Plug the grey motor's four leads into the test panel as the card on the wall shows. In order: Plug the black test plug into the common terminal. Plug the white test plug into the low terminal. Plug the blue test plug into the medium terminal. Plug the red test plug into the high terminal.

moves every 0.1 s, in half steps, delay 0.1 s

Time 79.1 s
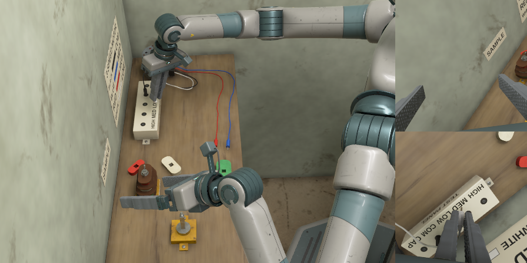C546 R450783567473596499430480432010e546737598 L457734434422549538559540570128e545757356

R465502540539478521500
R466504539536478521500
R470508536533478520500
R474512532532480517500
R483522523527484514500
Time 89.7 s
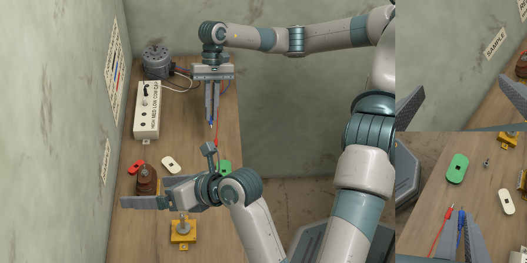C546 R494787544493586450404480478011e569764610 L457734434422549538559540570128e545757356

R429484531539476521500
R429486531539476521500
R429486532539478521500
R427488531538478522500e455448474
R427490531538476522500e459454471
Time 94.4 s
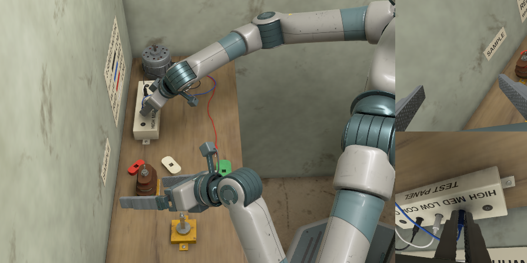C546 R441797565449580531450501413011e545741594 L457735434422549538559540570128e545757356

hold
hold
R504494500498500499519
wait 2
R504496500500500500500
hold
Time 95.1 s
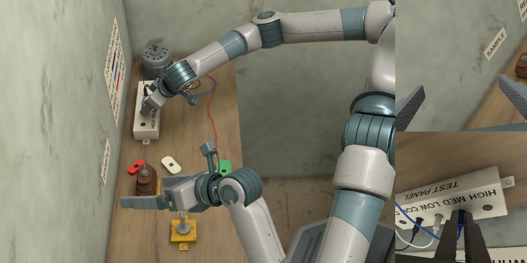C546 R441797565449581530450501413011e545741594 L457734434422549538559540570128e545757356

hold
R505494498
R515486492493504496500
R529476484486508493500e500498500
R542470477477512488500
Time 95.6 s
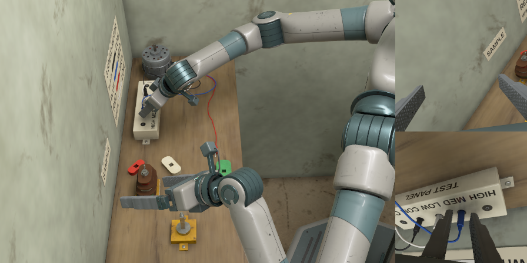C546 R442796565449581530450500414030e545740594 L457734434422549538559540570128e545757356

R551472473472516485500
R557476469468518483500
R562482469466522480500
R562486467464522479500
R562488469464522479500
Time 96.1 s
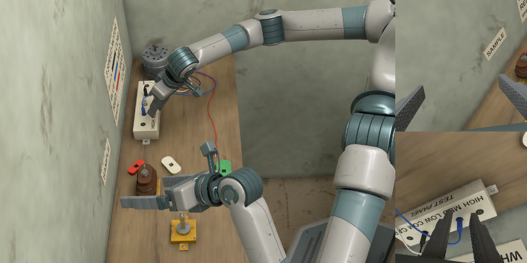C546 R451791559460590518440490421030e547740596 L457734434422549538559540570128e545757356

R562490469461522479500
R560494468461522479500e514528507
R559496470461522479500e515532506
R559496470464522479500
R558498472464522479500
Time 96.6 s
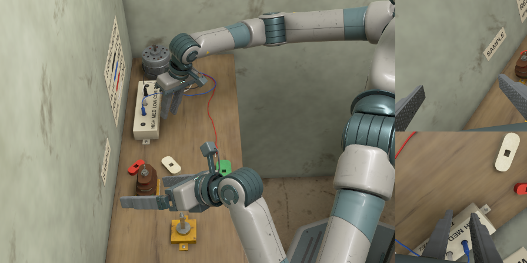C546 R462790553474596500428480434030e549744599 L457734434422549538559540570128e545757356

R557498474464522479500
R557500474461522479500
R557500474461520479500
R557502474461520479500
R557502474461522479500
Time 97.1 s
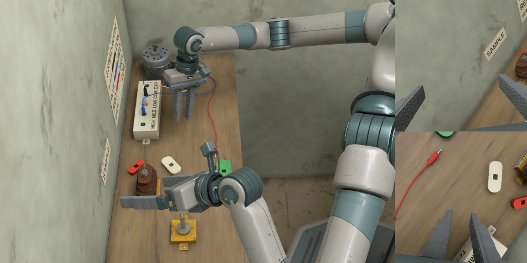C546 R474790547487596475414476454030e554751602 L457734434422549538559540570128e545757356

R555502473461522479500e536554505
R554504474464522479500e538556504
R553504476464522479500e542558502
R553506476463522480500
R551508477461522479500
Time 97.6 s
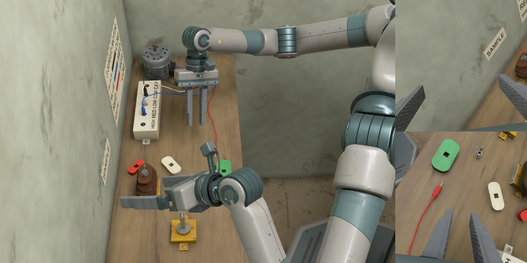C546 R485791541494588452406480474030e562762604 L457734434422549538559540570128e545757356

R550512479461520479500
R548514478461520479500
R547518480463520480500
R541520483465520481500
R536524487468518483500
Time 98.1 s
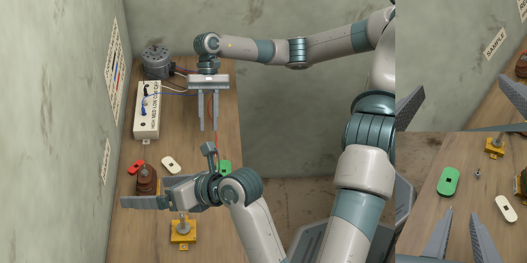C546 R494794536497572431401489493030e574774604 L457734434422549538559540570128e545757356

R525528491473516486500
R517530493479512489500
R509526496484510492500
R505522498489506494500
R504512502
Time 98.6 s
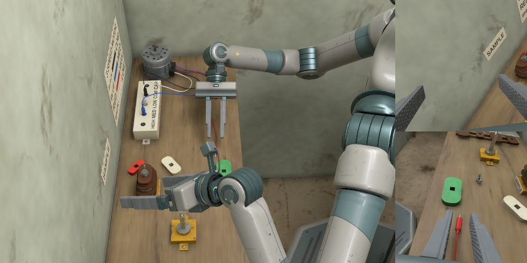C546 R499800534495559419400498505030e583783602 L457734434422549538559540570128e545757356

R504506502496502498500
hold
hold
hold
R500510496
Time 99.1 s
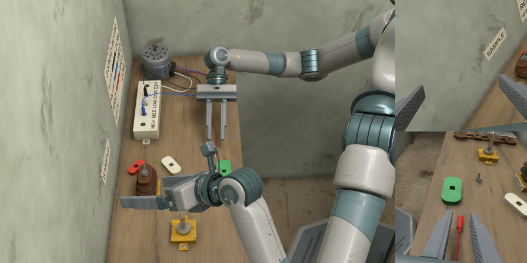C546 R499801534495556418400500507030e584785602 L457734434422549538559540570128e545757356

R499524488502500501500
R499532486
R500534487502502501500
R501528489
R502524492
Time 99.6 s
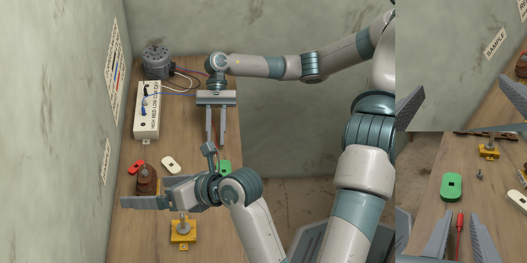C546 R499806532494557418400500507030e585786600 L457734434422549538559540570128e545757356

hold
hold
hold
R502498501500500500470
hold
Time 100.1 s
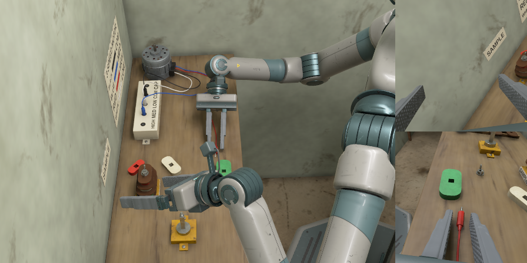C546 R499809531494557418400500508025e585787599 L457734434422549538559540570128e545757356

hold
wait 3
R502474501504498502500e488494498
R499450502509494505500
R492430502518490509500
R486426506525484513500
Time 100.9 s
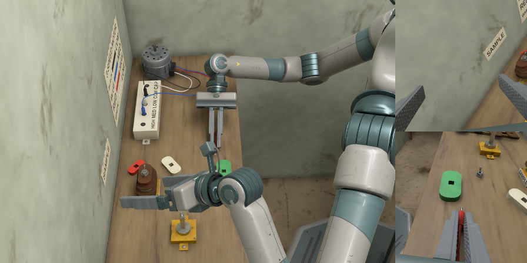C546 R498806531494558419400499507010e584786599 L457734434422549538559540570128e545757356

R479428509531480519500
R474434511534478520500
R467444514536478521500
R465452515537478520500
R459460517537478520500
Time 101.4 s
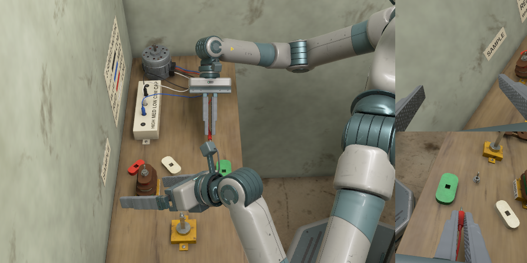C546 R494793533496574432401488492010e572774603 L457734434422549538559540570128e545757356

R454466519539478521500
R449474520538478522500
R446478521538478522500
R445480523538478522500e448438479
R442482524538478522500
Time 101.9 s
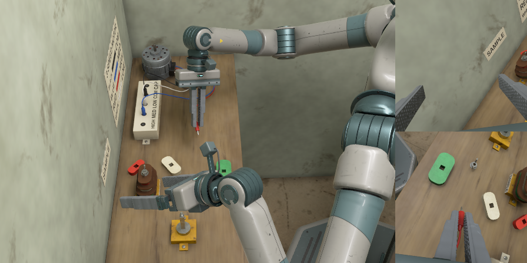C546 R484786536494588453406479472010e559759602 L457734434422549538559540570128e545757356

R439484525538476522500
R439488525538476522500
R439490526539478521500
R437490525538478522500
R437492525538478522500
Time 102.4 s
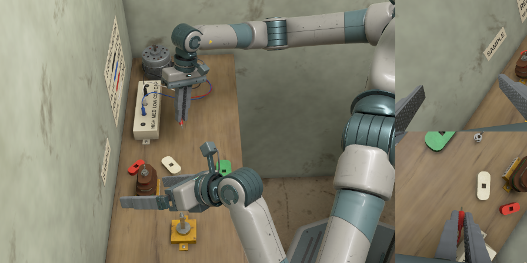C546 R471784541486596477416476451010e550747598 L457734434422549538559540570128e545757356

R437494525538478522500
R439496526538478522500
R437496525538478522500e477470472
R439498525538476522500e479478471
R439498526538476522500
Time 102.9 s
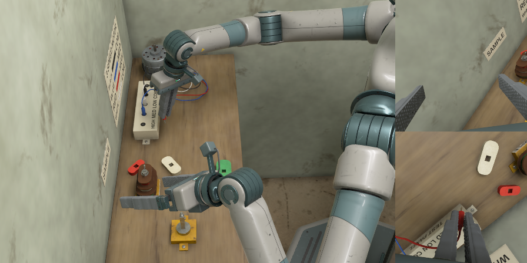C546 R458783546474597500428480433010e544738593 L457734434422549538559540570128e545757356

R439502525538478522500
R442504524536478521500
R449506520534480520500
R457510518531482519500
R469522511526484516500
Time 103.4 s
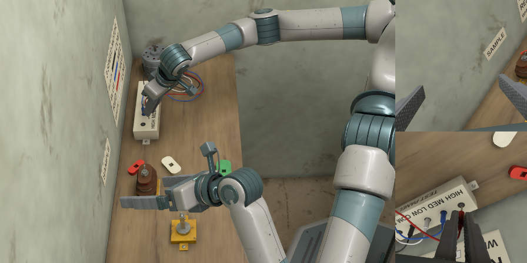C546 R445784551459589519442491419010e541734589 L457734434422549538559540570128e545757356

R483530507521488511500
R494534503514492507500
R499530502
R502520501
hold
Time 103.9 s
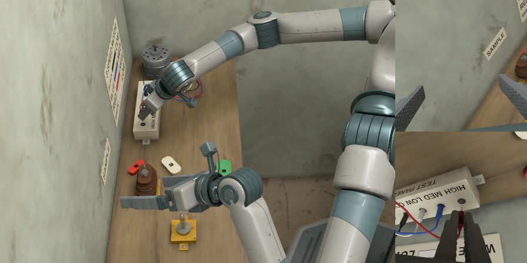C546 R441789553451583528449499414010e541736587 L457734434422549538559540570128e545757356

R504502502500498500500
hold
R504498502
hold
hold
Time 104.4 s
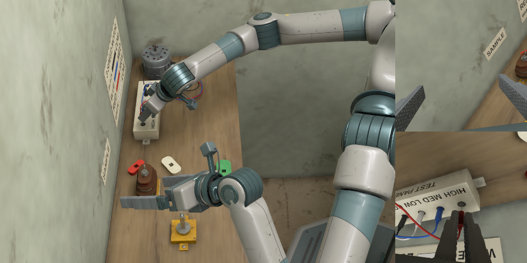C546 R441792553450582528450499413010e542737587 L457734434422549538559540570128e545757356

R502498501
R503500504
R503504504
R503506504
R504508502
R502508501
R503508499
R503508499
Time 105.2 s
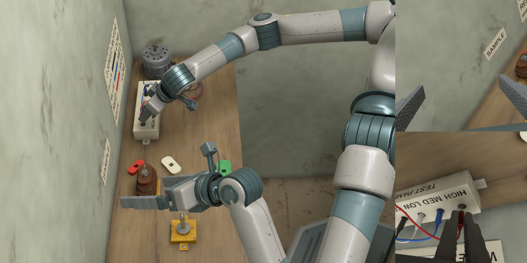C546 R441793553450582527450499413010e542738587 L457734434422549538559540570128e545757356

R503512499
R504516500
R504522500e503520490
R504528500
R504528500
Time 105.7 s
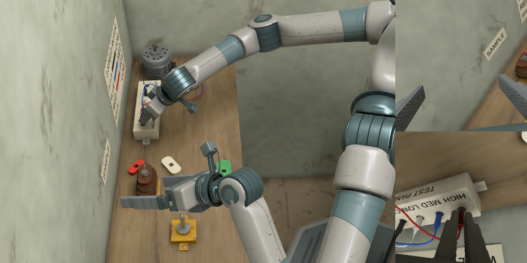C546 R441795553450582528450499413010e542739587 L457734434422549538559540570128e545757356

R504532500
R504530500
hold
R504526500497500496500
hold
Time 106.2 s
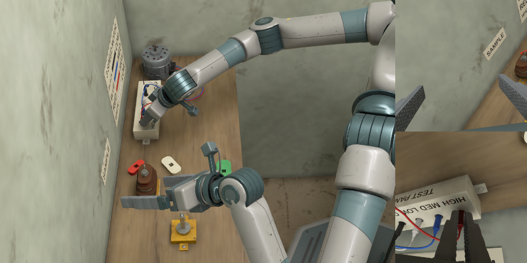C546 R441797553448581529450499413011e543741586 L458734434422549538559540570128e545757356

hold
R504514500
R504504500
R504498502
R504494500
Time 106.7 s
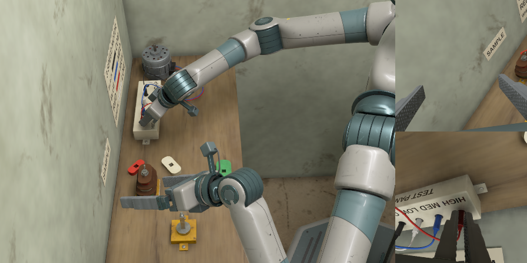C546 R441797553449581529450499413010e543741587 L457735434422549538559540570128e545757356

hold
hold
hold
hold
R503494499500500500519
hold
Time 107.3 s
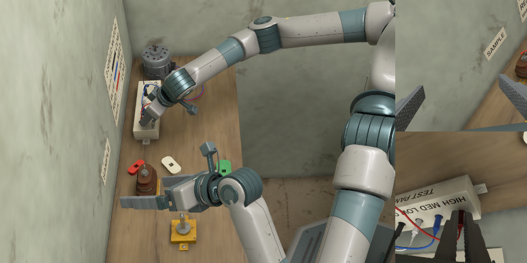C546 R441797553450582528450499413010e542740587 L457734434422549538559540570128e545757356

hold
hold
R506496501
R520482492
R540462480500500500509
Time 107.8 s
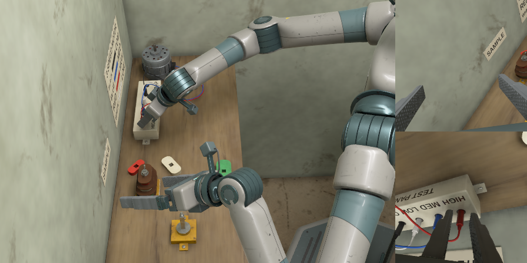C546 R441796553450582528450499413029e542740587 L457734434422549538559540570128e545757356

R560440468
R575422461500500500513e504482522
R584410456e500472521
R586402457500500500512e492446519
R579404458e487424516
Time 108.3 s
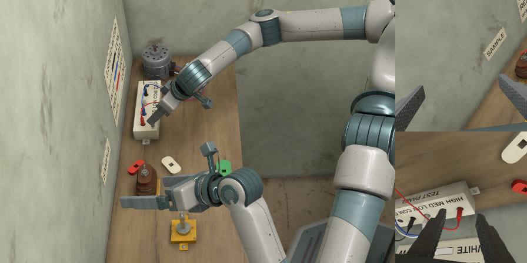C546 R452785547450582528451499413052e543737591 L457734434422549538559540570128e545757356

R572412463500502500506e486414513
R559428470e486424504
R547444480e492448502
R530464486499500497500
hold
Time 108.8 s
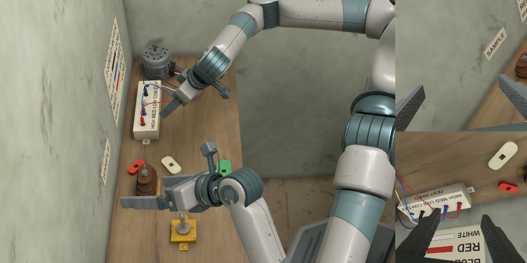C546 R466768539449581528450498413070e541723594 L457734434422549538559540570128e545757356

R508492498
hold
hold
hold
hold
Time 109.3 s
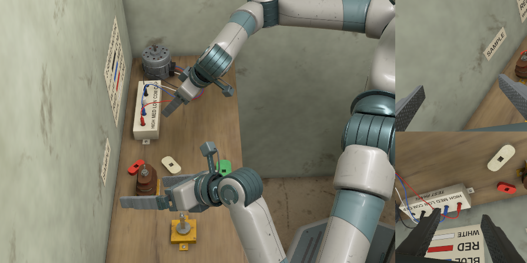C546 R467766538450582527450499413070e541721594 L457734434422549538559540570128e545757356

hold
hold
hold
hold
hold
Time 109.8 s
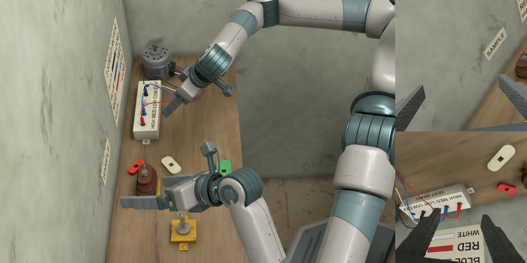C546 R467766538450582527450499413070e541721594 L457734434422549538559540570128e545757356

done
